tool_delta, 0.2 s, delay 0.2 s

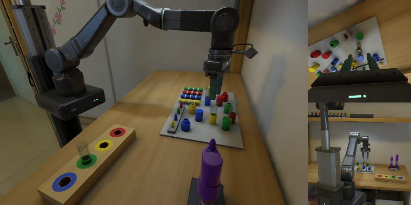R 200 237 534, -1 100 0, -59 -1 -81, 44. Base. Camera 370, -2 44 90, 100 5 0

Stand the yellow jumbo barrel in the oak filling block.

R502498510500500500500 B500500500
